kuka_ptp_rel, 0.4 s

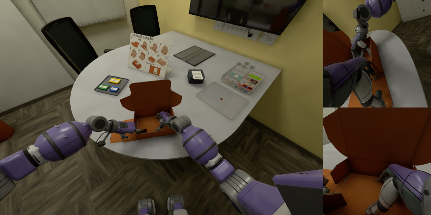R joints 27 13 -28 92 20 -45 38, 474 -15 767, 2 51 -86, 100 -3 0, 51, tips 16 1 124, 15 92 126, 6 43 74, -10 40 66. L joints 52 48 -64 93 83 -43 -53, 408 134 766, 3 -3 -100, -22 97 -3, 28, tips 16 -17 107, 16 -77 107, 6 -44 75, -10 -40 66. Torso joints 479. Base. Head -6 52. Camera 134 -9 1362, 61 -6 -79, -11 -99 0

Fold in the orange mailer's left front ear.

R: PTP_REL {A1 0.09, A2 0.06, A3 0.00, A4 -0.15, A5 0.20, A6 0.08, A7 -0.08}
R: GRIP(33.7)
R: SET_thumb({thumb_x 1.1, thumb_y 0.4, thumb_z -0.4})
L: PTP_REL {A1 -0.65, A2 3.66, A3 7.53, A4 -8.39, A5 15.17, A6 -3.48, A7 -13.38}
L: GRIP(27.8)
